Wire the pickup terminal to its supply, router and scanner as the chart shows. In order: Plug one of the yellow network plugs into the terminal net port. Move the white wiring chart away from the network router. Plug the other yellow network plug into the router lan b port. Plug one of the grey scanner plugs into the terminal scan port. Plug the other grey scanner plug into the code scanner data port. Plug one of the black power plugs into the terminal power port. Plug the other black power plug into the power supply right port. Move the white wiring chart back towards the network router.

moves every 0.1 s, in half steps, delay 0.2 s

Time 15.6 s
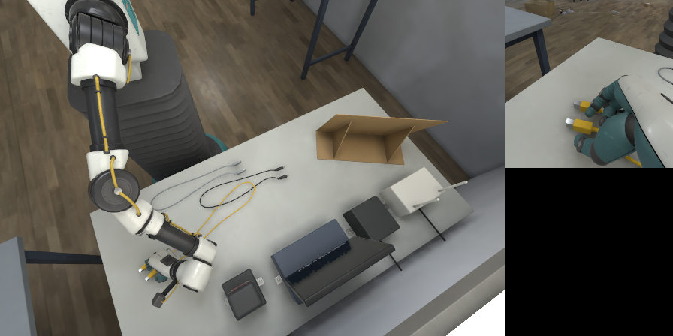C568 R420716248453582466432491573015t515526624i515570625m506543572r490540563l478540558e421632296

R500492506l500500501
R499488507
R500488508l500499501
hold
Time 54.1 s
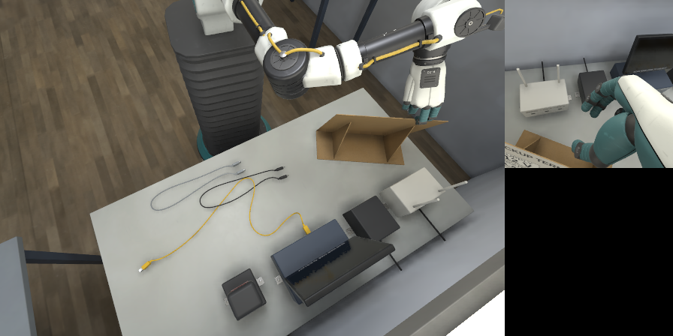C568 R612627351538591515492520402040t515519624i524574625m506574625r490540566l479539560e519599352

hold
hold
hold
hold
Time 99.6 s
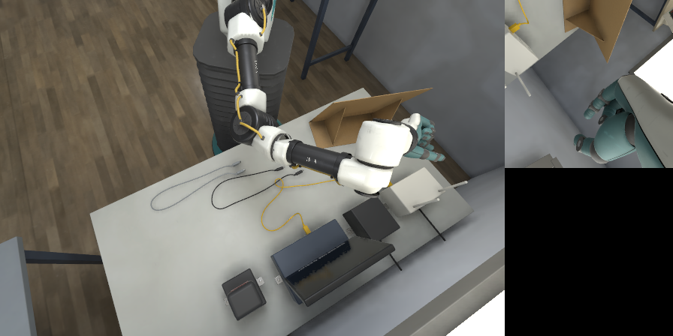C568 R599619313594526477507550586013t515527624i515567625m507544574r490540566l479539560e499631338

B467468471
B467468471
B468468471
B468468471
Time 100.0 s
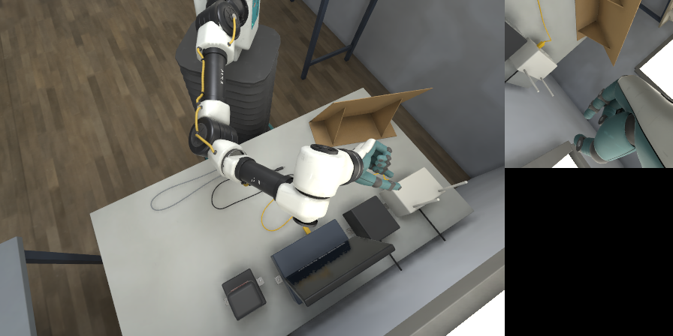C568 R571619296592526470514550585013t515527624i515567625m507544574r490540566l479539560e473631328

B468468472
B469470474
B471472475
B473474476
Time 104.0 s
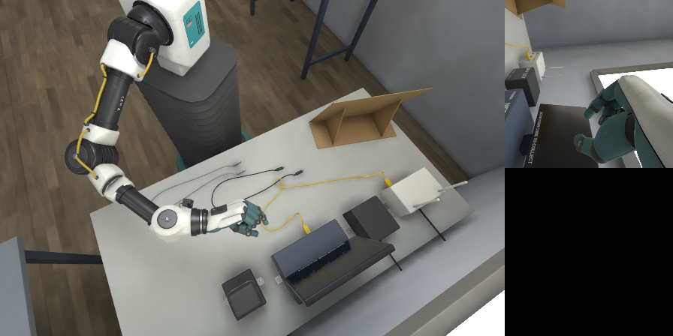C568 R506660280576553462564451560013t515527624i515567625m507544574r490540566l479539560e391650325

R506550538537522493500
R507548539535522494500
R504548542535524494500
R504548545532526495500
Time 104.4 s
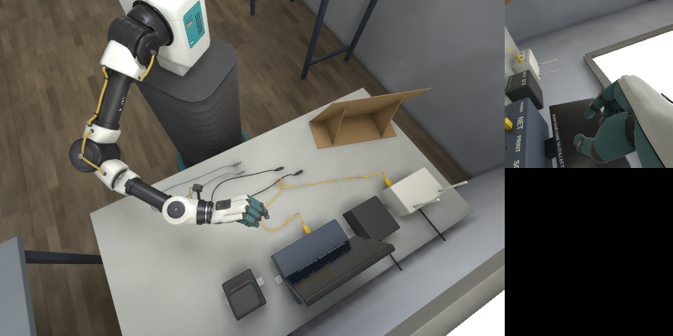C568 R507669285574558465567438540013t515527624i515567625m507544574r490540566l479539560e389655329

R500548547532526495500
R499546548532526495500
R495546550534526496500
R492544550532528497500
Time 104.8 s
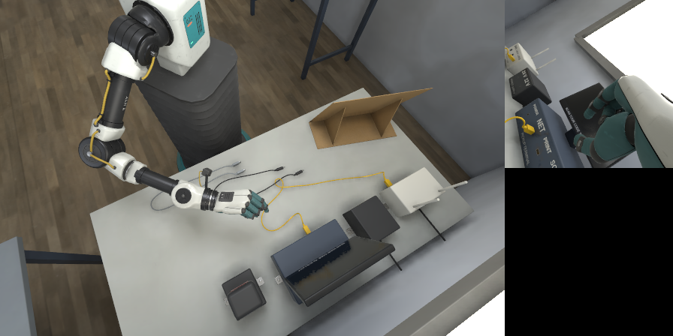C568 R507680295570563467569429510013t515527624i515567625m507544574r490540566l479539560e386666340

R489542550534528499500
R486538550534526499500
R483536550534526499500
R482534549534526499500
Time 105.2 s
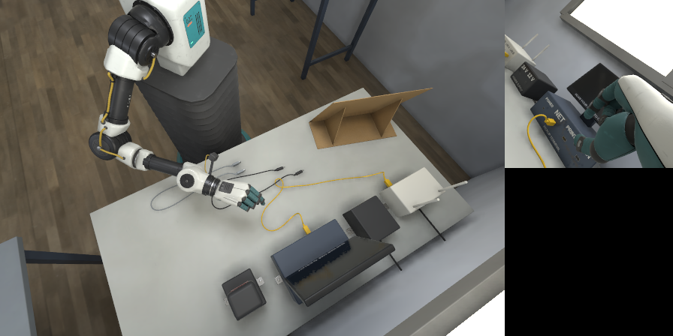C568 R505688303566569469568428485013t515527624i515567625m507544574r490540566l479539560e385674349

R479534549537524499500
R478532547538522500500
R476530546538520500500
R476528546537520502500
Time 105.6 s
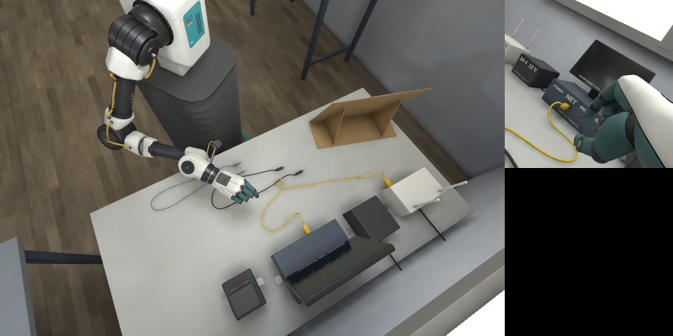C568 R501695312562575475563434458013t515527624i515567625m507544574r490540566l479539560e383681363

R475528545537518502500
R473526546540516501500
R473526546541514503500
R473526546541514503500
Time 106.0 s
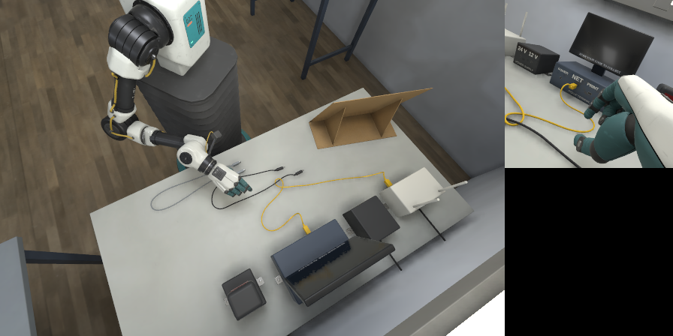C568 R495702322559580489555450434013t515527624i515567625m507544574r490540566l479539560e381684376

R473526546540514504500
R471526546541512506500
R472522545538510506500
R476518540536508506500
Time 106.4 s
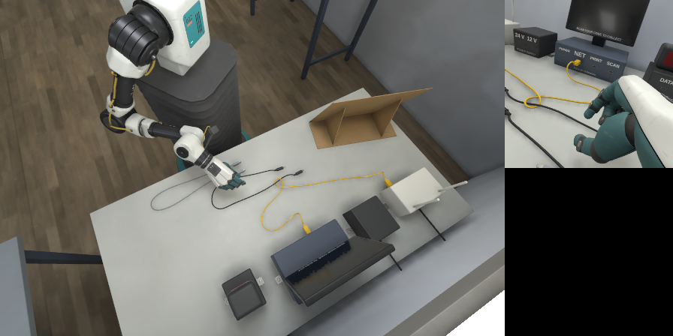C568 R490707330557582503550468419013t515527624i515567625m507544574r490540566l479539560e379684382

R480514533527506506500
R487510526520504505500
R493504516
R499502507504500501500
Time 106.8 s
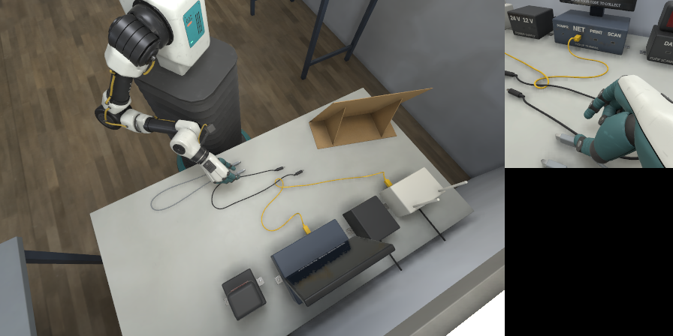C568 R485710338555582518546488412013t515527624i515567625m507544574r490540566l479539560e375682385

R501498501501500501500
R503498500
hold
hold
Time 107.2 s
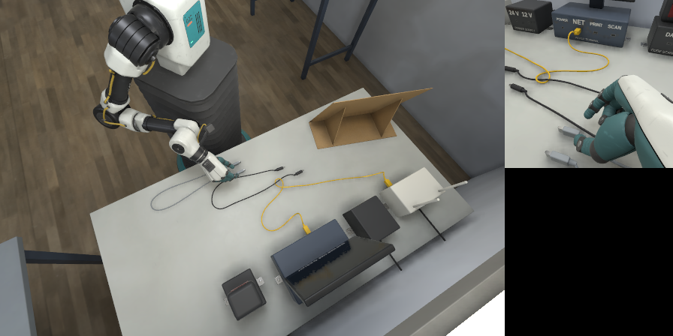C568 R484711339554582520546491412013t515527624i515567625m507544574r490540566l479539560e374681385

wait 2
R506500500
hold
R504500498
hold
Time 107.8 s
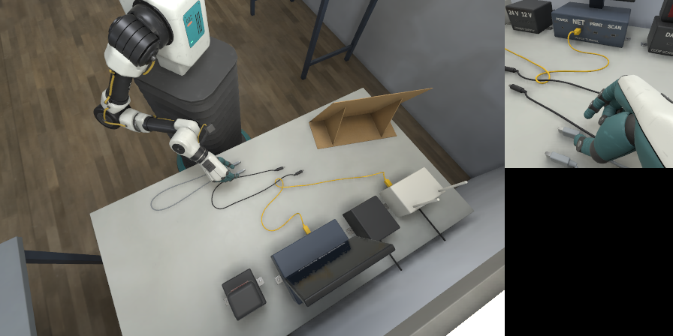C568 R484711339554582520546491412013t515527624i515567625m507544574r490540566l479539560e374682385

hold
hold
R512504508t500503500i500498500
R520512513t500507499i500494499m500500498r500500498l500501498
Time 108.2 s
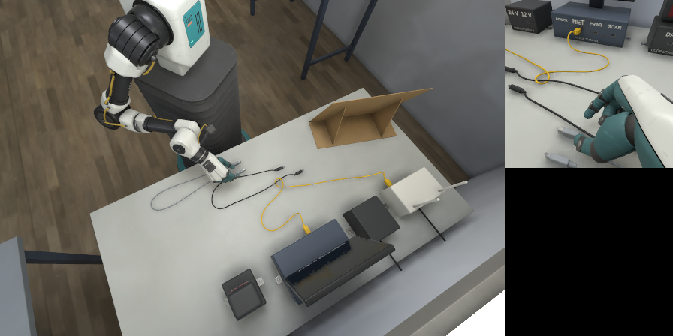C568 R484711338554582520546491412013t515527624i515567625m507544574r490540566l479539560e374682384

R523522513t500503499i500498499m499500500r500500499l500501500
R519528509t500498500i500501500m500500501r499500500
R510528507r500500501
R506524503
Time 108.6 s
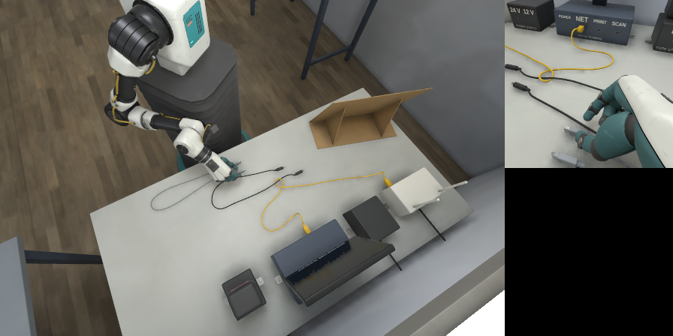C568 R488715340554582520546491412008t515531624i516564625m506544574r490540565l478540559e381687393

R501518501
R500512500
R501506501
hold
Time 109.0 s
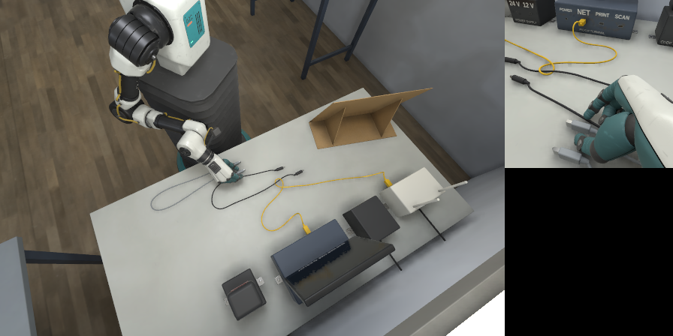C568 R488719341554582520546491412011t515528624i516566625m507544574r490540566l478540560e382687395

hold
Rt499504500i500496500
hold
Ri500496500
Rt498504500i500496500
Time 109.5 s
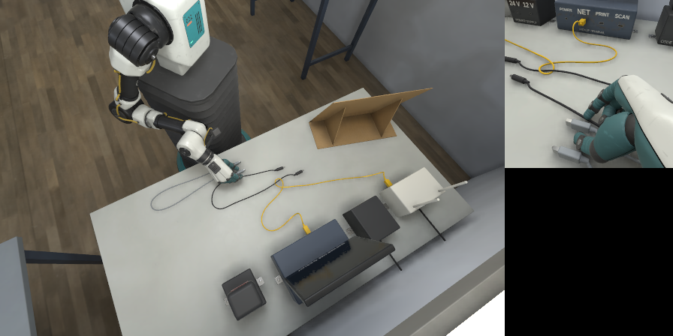C568 R488719341554581520546491412010t517529624i516565625m507544574r490540566l478540560e382687395

Ri500496500
Rt498504500i500496500
Rt498504500i501496500
Rt498505500i501496500
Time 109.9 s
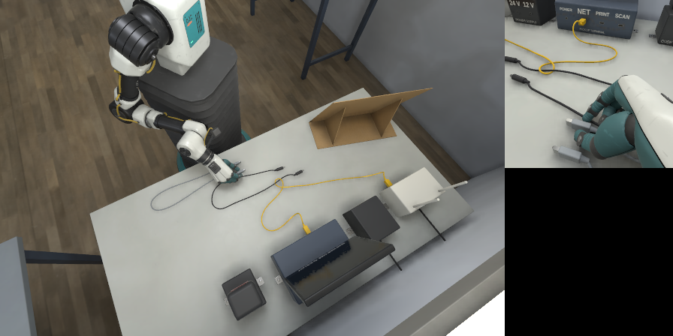C568 R488719341554581520546491412003t517533624i516559625m507544574r490540566l478540560e382687395

Rt498505500i501495500
Rt498504499i500497499m500500499
Rt499507497i501493497m500500497r500500498l501500498
Rt499510496i502490496r500500497
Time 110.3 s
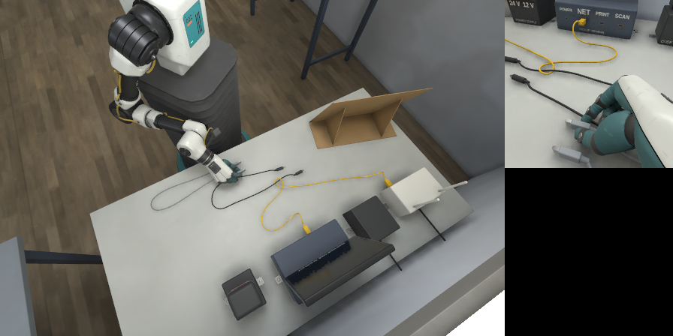C568 R488719341554581520546491412000t517536625i516557626m507544574r490540566l478540560e382687395

Ri501491496m500500497l501500497
Rt498511497i501490497m500500497r500500497
Rm500500497r500500497l500500498
Rm500500497r500500497l500500498
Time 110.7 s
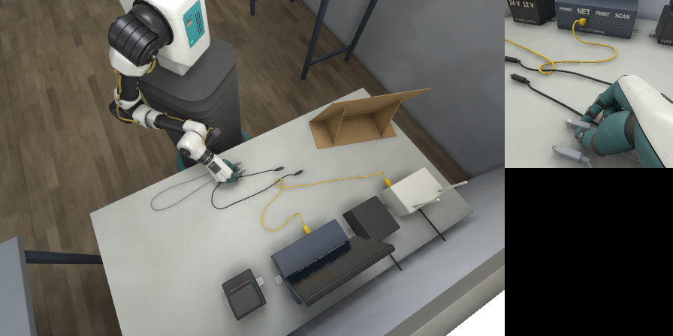C568 R488719341554582520546491412000t518536624i516556625m507544571r490540563l479540557e382687395

Rm500500497r500500497l500500498
hold
R503488500t499515494i503485494m500500497r500501497l500501498
R503464500500500500500t499517493i503483493m500500497l500501498
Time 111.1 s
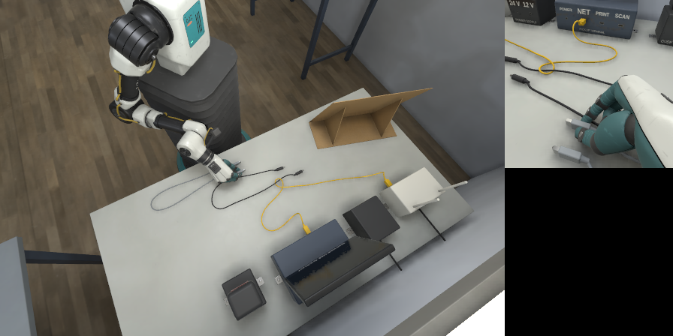C568 R488719341554581520546491412000t517537625i516556626m507544567r490540559l479540554e382687395

R510440493506506497500t500515495i502485494m500500497l500501498
R521430481515514492500t500509497i501491496m500501498r499501498l500501498
R530438471525520488500t500508498i501492497
R534454463531524488500r499502499
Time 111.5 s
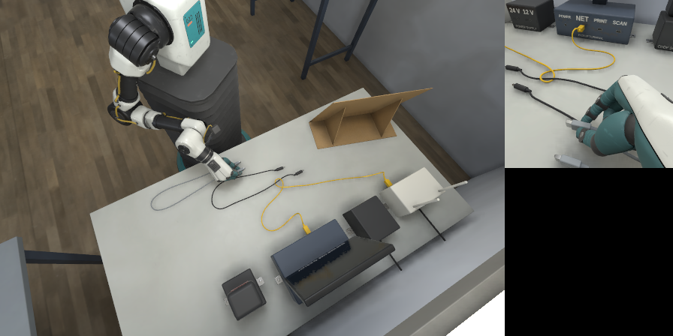C568 R489711339557580521542494410000t516537624i516555625m507544564r490541557l478541552e382687390

R531468461532524489500t501508498
R530476459532526489500
R528480461531526488500
R527482462532526489500
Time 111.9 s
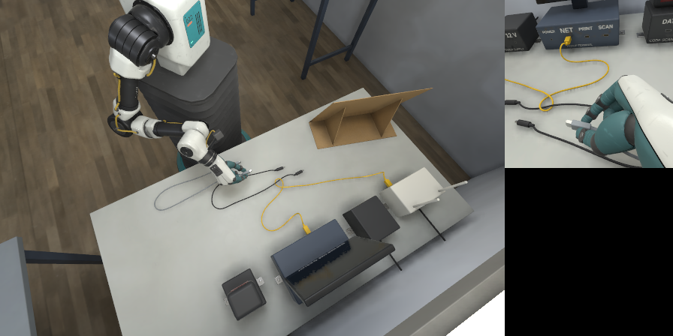C568 R495703332566570527528510405000t516536625i516556625m507545563r490543556l478542551e385687376

R525486461531524490500
R524488460531524490500
R524492460531526490500
R521492460532526492500
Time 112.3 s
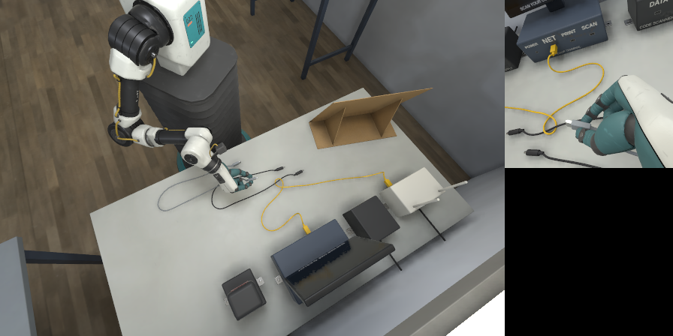C568 R500701325575560529515526405000t516536625i516556625m507545563r490543556l478542551e388686369

R521494460534526490500
R520494458532526489500
R518498460531526490500
R518498460531524490500
